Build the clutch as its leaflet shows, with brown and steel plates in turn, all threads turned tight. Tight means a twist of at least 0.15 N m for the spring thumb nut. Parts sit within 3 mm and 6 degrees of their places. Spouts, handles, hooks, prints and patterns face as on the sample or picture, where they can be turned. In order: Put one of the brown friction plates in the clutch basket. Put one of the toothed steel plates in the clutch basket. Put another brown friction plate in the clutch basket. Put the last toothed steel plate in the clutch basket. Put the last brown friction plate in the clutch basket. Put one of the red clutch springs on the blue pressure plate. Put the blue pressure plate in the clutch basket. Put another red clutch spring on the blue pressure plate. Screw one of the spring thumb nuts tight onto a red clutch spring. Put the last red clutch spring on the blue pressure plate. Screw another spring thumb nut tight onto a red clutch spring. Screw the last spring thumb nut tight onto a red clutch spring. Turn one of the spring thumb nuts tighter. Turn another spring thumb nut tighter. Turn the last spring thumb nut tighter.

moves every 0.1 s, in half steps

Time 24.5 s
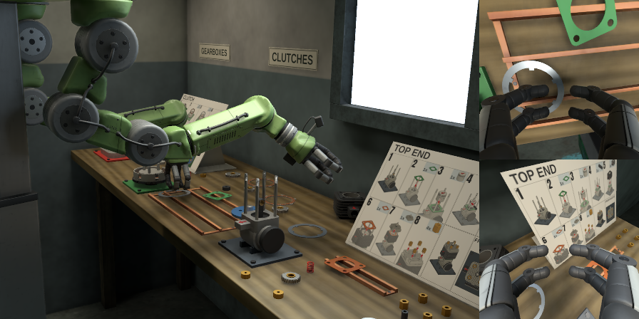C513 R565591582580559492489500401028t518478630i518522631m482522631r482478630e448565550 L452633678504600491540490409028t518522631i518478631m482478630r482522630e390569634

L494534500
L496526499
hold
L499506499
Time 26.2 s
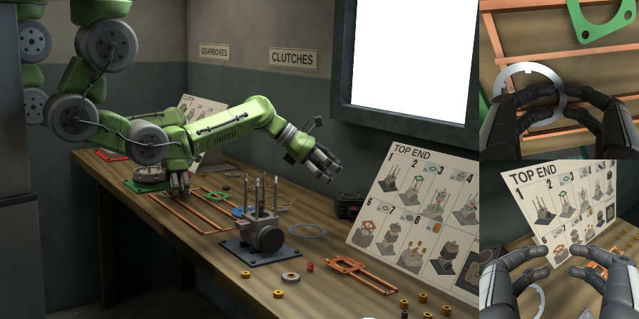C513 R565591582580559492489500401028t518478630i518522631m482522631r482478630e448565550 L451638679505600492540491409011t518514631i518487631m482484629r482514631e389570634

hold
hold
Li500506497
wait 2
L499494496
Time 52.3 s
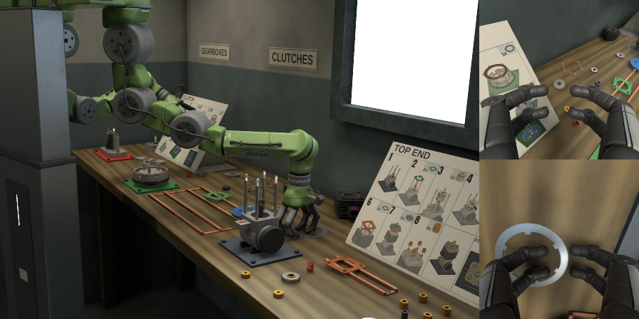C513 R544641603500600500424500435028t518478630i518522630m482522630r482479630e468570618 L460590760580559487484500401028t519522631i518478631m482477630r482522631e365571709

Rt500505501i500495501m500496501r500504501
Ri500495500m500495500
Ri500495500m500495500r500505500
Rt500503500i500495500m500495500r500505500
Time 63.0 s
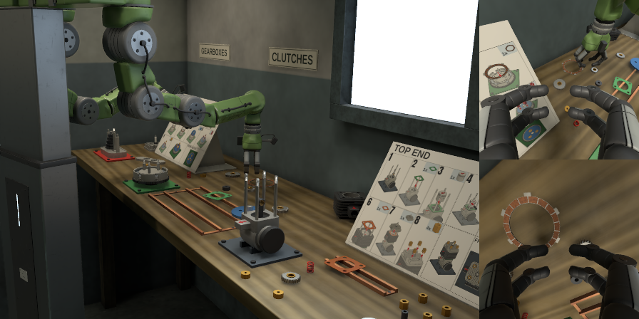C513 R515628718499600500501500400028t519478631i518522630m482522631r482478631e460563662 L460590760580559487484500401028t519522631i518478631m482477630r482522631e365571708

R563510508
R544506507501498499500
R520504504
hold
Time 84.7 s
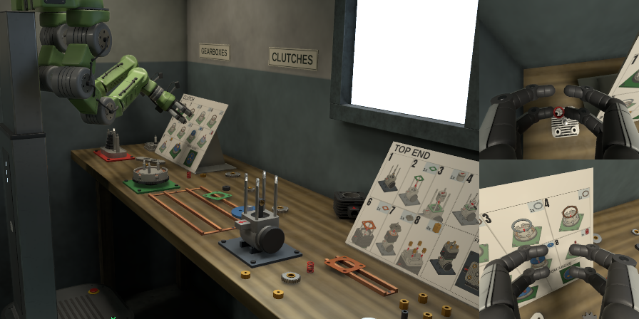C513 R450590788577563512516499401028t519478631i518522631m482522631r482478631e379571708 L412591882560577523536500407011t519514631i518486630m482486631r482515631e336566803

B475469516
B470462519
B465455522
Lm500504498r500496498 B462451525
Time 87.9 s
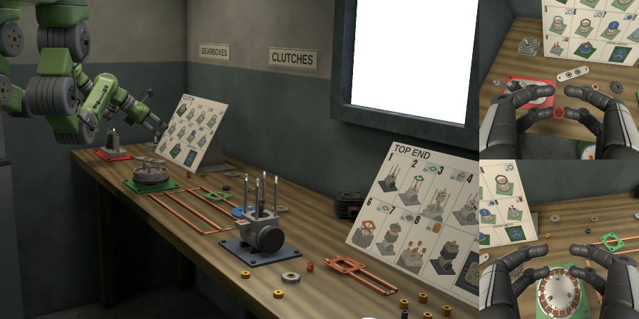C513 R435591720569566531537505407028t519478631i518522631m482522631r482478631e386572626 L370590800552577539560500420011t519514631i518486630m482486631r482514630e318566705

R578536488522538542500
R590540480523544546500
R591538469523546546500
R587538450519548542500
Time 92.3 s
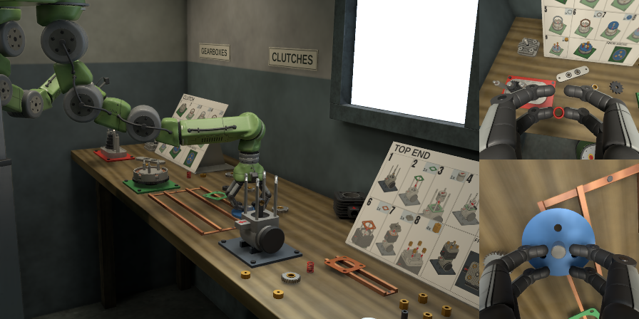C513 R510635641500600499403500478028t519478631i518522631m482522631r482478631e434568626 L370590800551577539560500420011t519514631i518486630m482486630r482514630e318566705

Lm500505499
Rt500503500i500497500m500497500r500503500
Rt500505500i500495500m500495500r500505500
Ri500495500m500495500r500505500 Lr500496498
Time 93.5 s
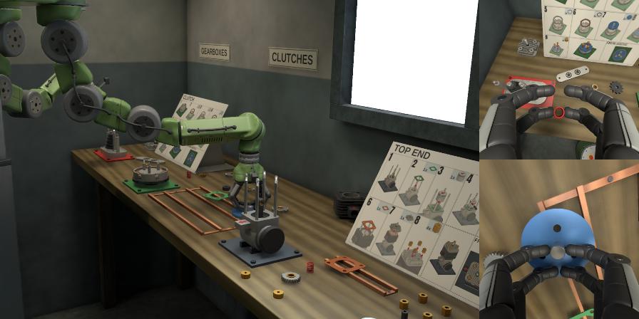C513 R510635641500600499403500478020t519481631i518516630m482508631r482492631e434568626 L370590800551577539560500420011t519514631i518486630m482486630r482515631e318566705

Rt500504499i500497499m500498498r500503498
Rt500509497i500490496m500492495r500508495
Rt500503500i500495500m500497500r500503499 Lr500495498
Rt500504499i500495498m500495498r500506498
Rt500508496i500489494m500489494r500511494
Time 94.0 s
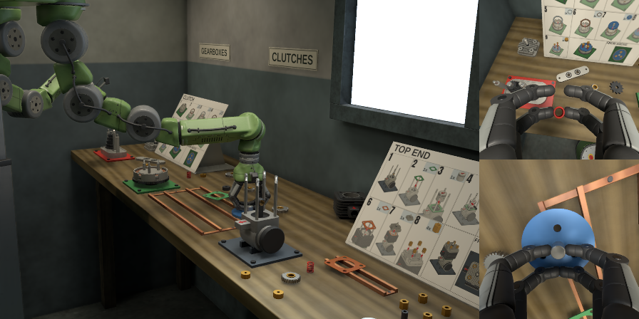C513 R510635641500600499403500478016t519483631i518515631m482506631r482494631e434568626 L370590800551577539560500420011t519514631i518486630m482486630r482514631e318566705

Rt500512493i500484490m500484489r500516489 Lm500504498
Lr500495497
Rt500512494i500483491m500484490r500517489
hold
hold
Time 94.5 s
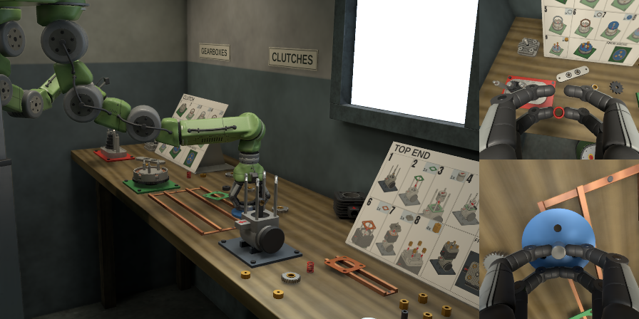C513 R510635641500600499403500478014t519485631i518515630m482505630r482495630e434568626 L370590800551577539560500420011t519514631i518486630m482486630r482514630e318566705

hold
R497488500
R497474500
R497448503500498500500
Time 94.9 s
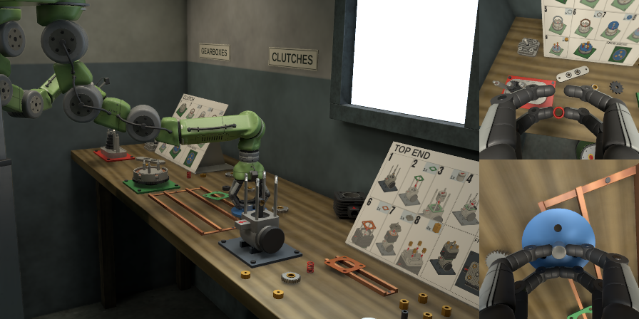C513 R510633641500600499403500478014t519485631i518515631m482505630r482495630e434567626 L370590800551577539560500420011t519514631i518486630m482486630r482514630e318566705

R488430511500492500500
R461434538500472500500
R430450566500450500500 Lr500495498
R411464586501436501500
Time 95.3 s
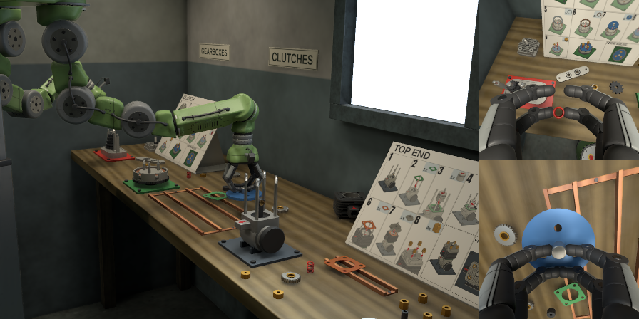C513 R503621648501600499408500460014t519485631i518515631m482505630r482495630e428565628 L370590800551577539560500420011t519514631i518486630m482486630r482514630e318566705

R402470594500432503500
R401474596500432503500
R399476594499432501500
R398478593501434501500i500482489m500484489 Lr500496499
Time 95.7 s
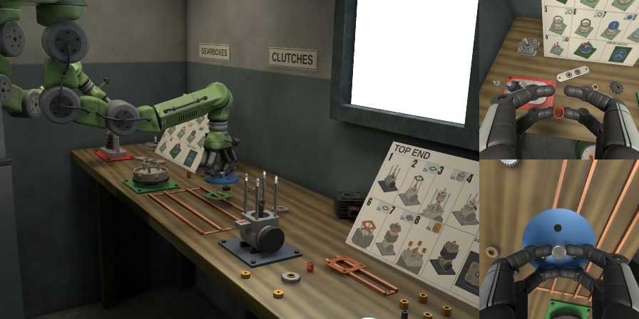C513 R483616667501600499437500422014t519485631i518515631m482505630r482495630e415565633 L370590800551577539560500420011t519514631i518486630m482486630r482514630e318566705

R397480591501438501500
R394482591500442503500
R392484590500444503500 Lm500504499
R391486588501444501500 Lr500495498
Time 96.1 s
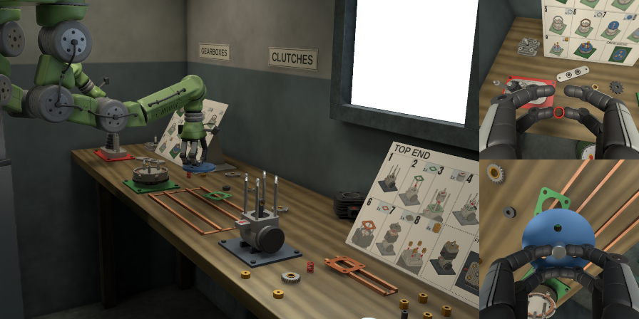C513 R462612686501600499474499403014t519485631i518515631m482505630r482495630e406563636 L370590800551577539560500420011t519514631i518486630m482486630r482514631e318566705

R392488587501446501500
R392486587501446501500 Lm500505498
R391486585500446503500
R391486585501446501500
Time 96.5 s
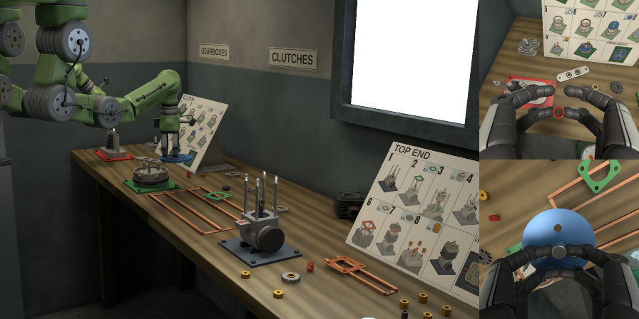C513 R443610702501600499508499400014t519485631i518515631m482505630r482495630e400561641 L370590800551577539560500420011t519514631i518486630m482486631r482514631e318566705

R396488581501450501500
R413494565501456501500
R436504542501464501500
R463516512501476501500 Lm500505497
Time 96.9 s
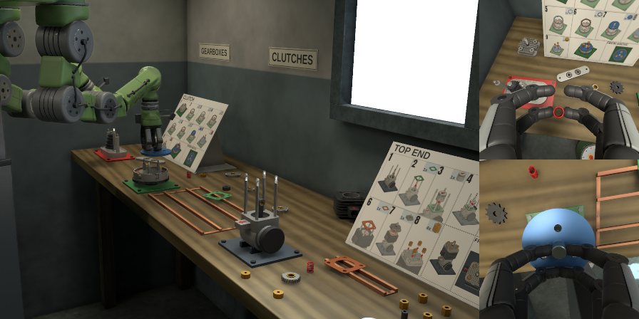C513 R422608718501600499543499410014t519485631i518515631m482505630r482495630e396560647 L370590800551577538560500420011t519514631i518486630m482486631r482514631e318566705

R485520492501488501500 Lr500496497
R498514486501494501500
R500504492501498501500
hold
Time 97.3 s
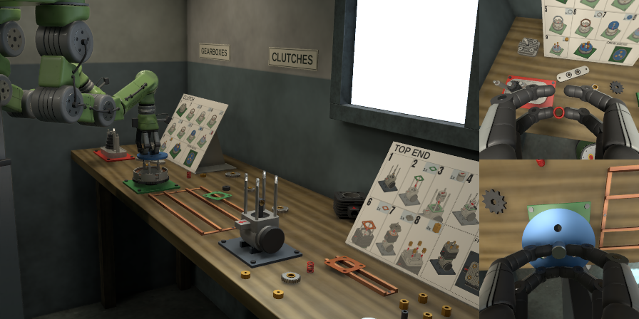C513 R421611717500600499548500412014t519485631i518515631m482505630r482495630e395561646 L370590800551577538560500420011t519514631i518486630m482486630r482514630e318566705

hold
hold
hold
Lr500495499
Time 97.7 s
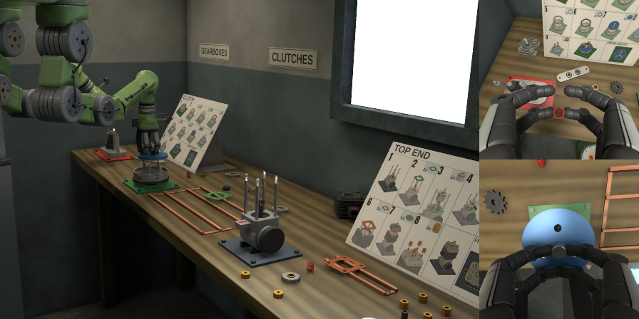C513 R421611717500600499548500412014t519485631i518515631m482505630r482495630e395561646 L370590800552577538560500420011t519514631i518486630m482486630r482514630e318566705

R502500496
hold
R502498496
hold
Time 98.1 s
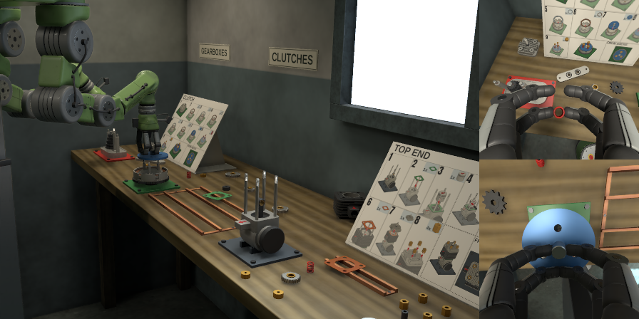C513 R421611717500600500548500412014t519485631i518515631m482505630r482495630e395562645 L370590800552577538560500420011t519514631i518486630m482486630r482514631e318566705

hold
R478492509 Lm500504498
R456484523500502500500 Lr500495497
R442480531
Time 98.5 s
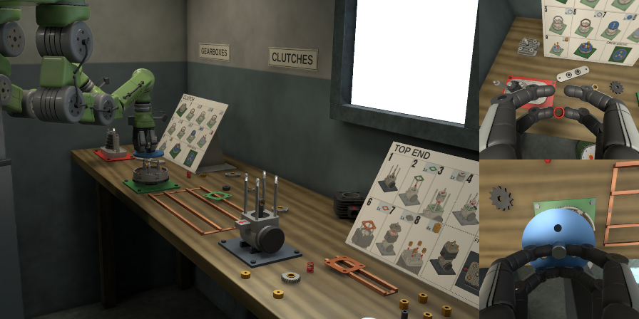C513 R415609720500600499547500412014t519485631i518515631m482505630r482495630e394561647 L370590800551577539560500420011t519514631i518486630m482486630r482514631e318566705

R440482533
R449488527503500500500
R462492518503498500500
R480496508
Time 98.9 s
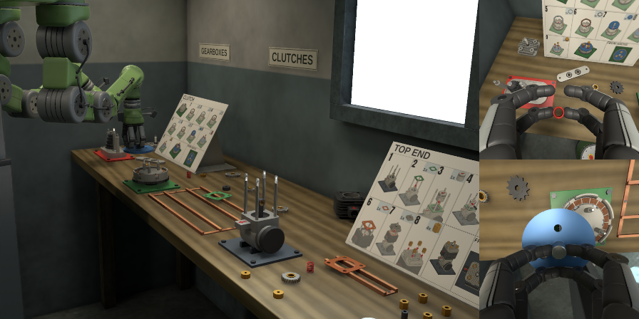C513 R406608726500600500548500412014t519485631i518515631m482505630r482495630e392560651 L370590800552577538560500420011t519514631i518486630m482486630r482514630e318566705

hold
hold
Lr500496498
hold
hold
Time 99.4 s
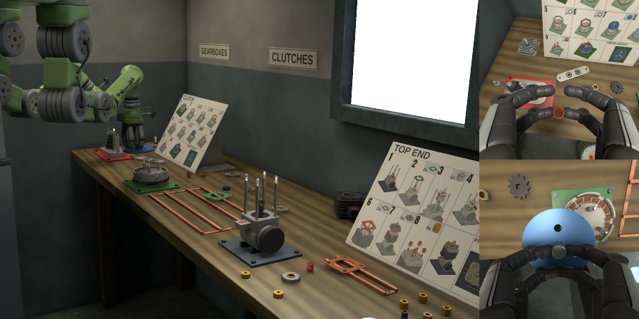C513 R406608726500600500548500412014t519485631i518515631m482505630r482495630e391560651 L370590800552577538560500420011t519514631i518486630m482486630r482514630e318566705

R524500478
R547504460500498500500
R564508445
R562512444500498500500
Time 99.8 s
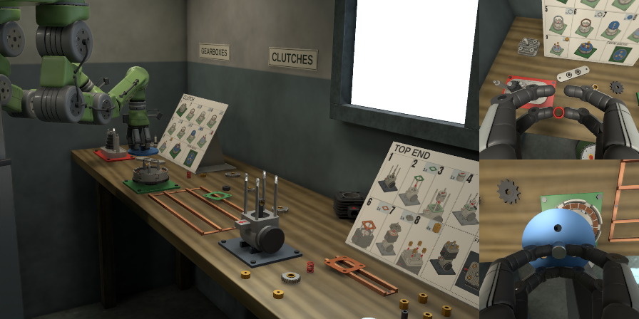C513 R413609719500600500549500413014t519485631i518515631m482505630r482495630e393561646 L370590800552577538560500420011t519514631i518486630m482486630r482514630e318566705

R543522461
R519532483499498499500
R503530494 Lm500505499
R499522499
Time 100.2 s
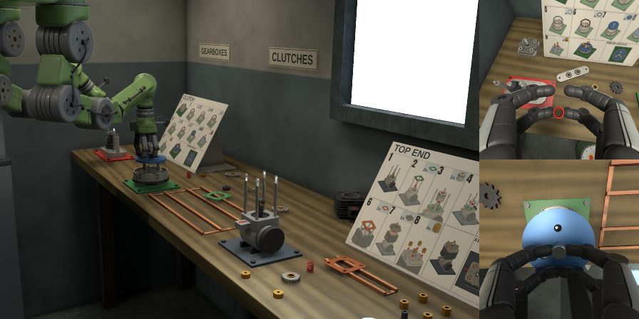C513 R419614714500600500550500413014t519485631i518515631m482505630r482495630e394564643 L370590800551577538560500420011t519514631i518486630m482486631r482514630e318566705

R499518499
R500516497 Lm500505498r500496499
R500510497
Lm500505497
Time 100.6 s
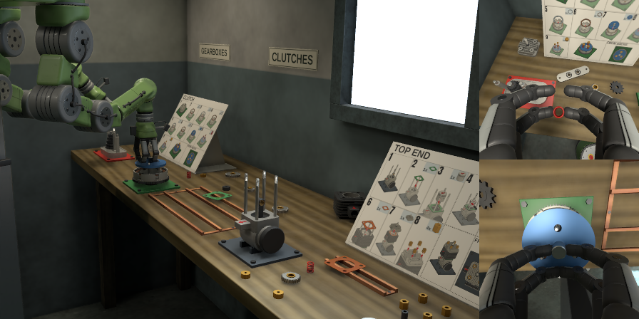C513 R419618714500600500550500413014t519485631i518515631m482505630r482495630e394565642 L370590800552577538560500420011t519514631i518486630m482486631r482514631e318566705

hold
hold
hold
R500500497
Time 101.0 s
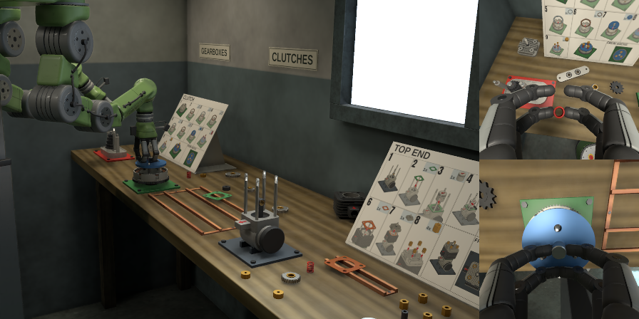C513 R419618715500600500550500413014t519485631i518515631m482505630r482495630e394565642 L370590800552577538560500420011t519514631i518486630m482486631r482514631e318566705

R500508497 Lr500495497
R499518496
R497522497
R500526497
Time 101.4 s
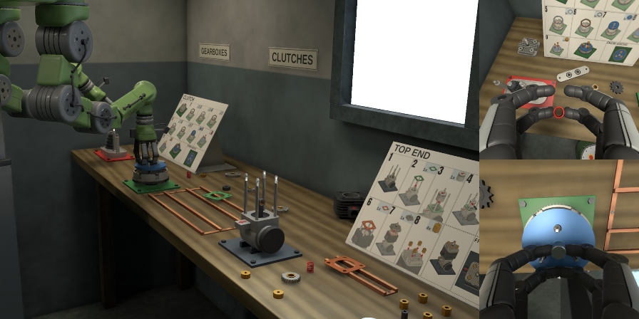C513 R419621715500600500550500413014t519485631i518515630m482505630r482495630e394567642 L370590800552577538560500420011t519514631i518486630m482486631r482514630e318566705

R503524497
R502520496
R500512497
R500504497 Lm500504497
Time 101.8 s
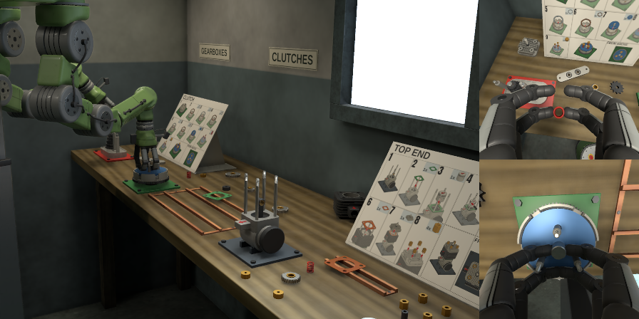C513 R419625715500600500550500413014t519485631i518515630m482505630r482495630e394569642 L370590800552577538560500420011t519514631i518486630m482486631r482514630e318566705

hold
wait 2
Rt500506497i500490495m500491495r500509495
Rt500499500i500499500m500499500r500501500 Lr500496498
Ri500501500m500501500r500499500
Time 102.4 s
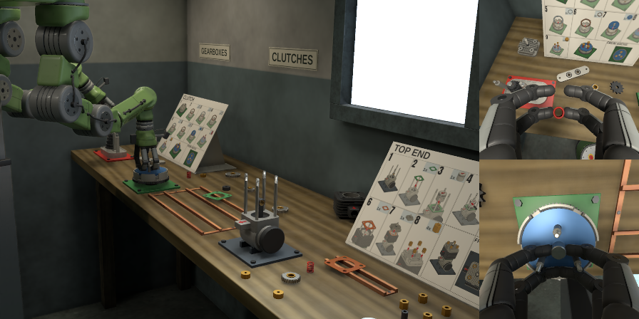C513 R419625715500600500550500413015t519484631i518515630m482506631r482495631e394569642 L370590800552577538560500420011t519514631i518486630m482486630r482514630e318566705

Rt500499500i500502500m500501500r500499500 Lm500505498
Rt500498500i500502500m500502499r500498499
Rt500498500i500503500m500502499r500498499
Rt500492501i500508500m500512499r500488499 Lm500505499
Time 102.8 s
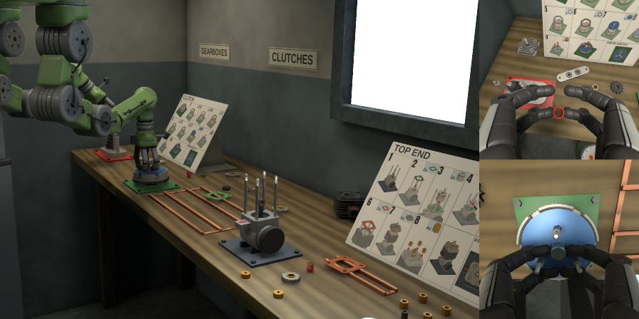C513 R419625715500600500550500413021t519481631i518518631m482509630r482492631e394569642 L370590800552577538560500420011t519514631i518486630m482486630r482514630e318566705

Rt500489500i500511500m500517500r500483500
Rt500493499i500508500 Lr500496499
Rt500499499i500503500
Ri500499500
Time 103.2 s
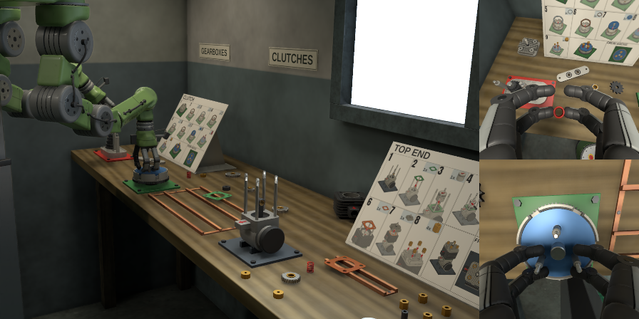C513 R419625715500600500550500413037t519474630i518527631m482524630r482476631e394569642 L370590800552577538560500420011t519514631i518486630m482486631r482514631e318566705

hold
hold
Lr500495498
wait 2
R500480497t500502500i500499500m500499500r500501500 L528504483m500504497
R501460499t500505499i500494498m500495498r500506498 L558512466500502500500
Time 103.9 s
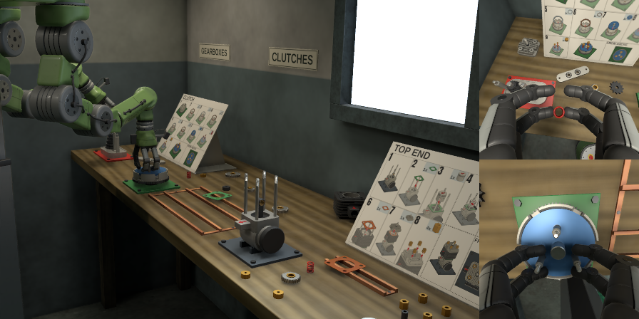C513 R419624715500600500550500413035t519475631i518525631m482525630r482475631e394568642 L372590800552577538560500420011t519514631i518486630m482486631r482514631e318566705

R511438498503500497500t500503500i500498500m500498500r500502500 L589520449r500495497
R527428500506500492500t500502499i500496499m500496499r500504498 L606522439500504500500
R562432503515498478500t500505498i500491497m500491497r500509497e503480492 L614524432499504499500
R595446506522496464500t500499500i500499500m500499500r500502500e501492480 L610524427499504499500
